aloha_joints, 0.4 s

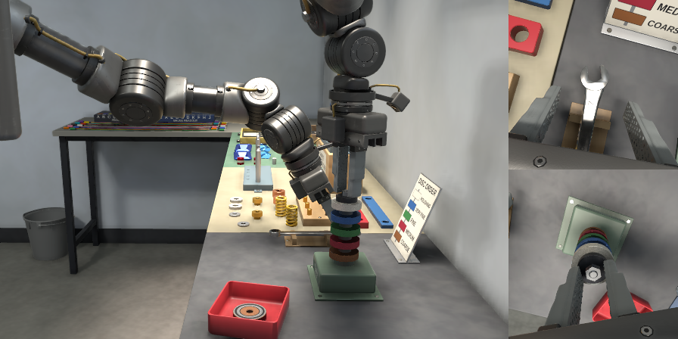R joints 103 0 -128 69 -58 25 -18, 610 -83 165, 0 0 -100, 1 -100 0, 24. L joints 57 7 -52 49 -51 -38 -116, 720 68 46, 43 -25 -87, -50 -87 0, 67. Torso joints 711. Base. Camera 69 -689 384, 50 83 -23, 86 -52 1
[1.003, 0.120, -0.914, 0.850, -0.884, -0.666, -2.022, 0.61, 1.793, -0.002, -2.238, 1.212, -1.004, 0.434, -0.315, 0.21, 0.711, 0.000, 0.000, 0.000]

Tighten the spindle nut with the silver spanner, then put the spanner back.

[0.932, 0.207, -0.883, 1.073, -0.967, -0.748, -1.906, 0.31, 1.799, -0.006, -2.257, 1.214, -0.985, 0.446, -1.299, 0.21, 0.711, 0.000, 0.000, 0.000]
